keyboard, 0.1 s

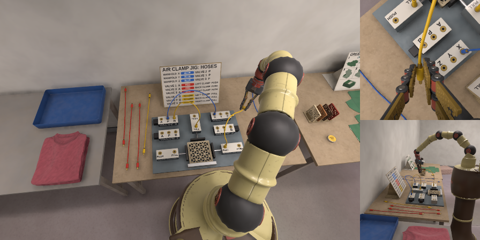R 405 903 629, -18 94 -29, -84 0 54, 15. Base. Camera 1109, 0 86 51, 100 0 0

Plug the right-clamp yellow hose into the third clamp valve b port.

> a14 s18 k4 q2 j2 x15
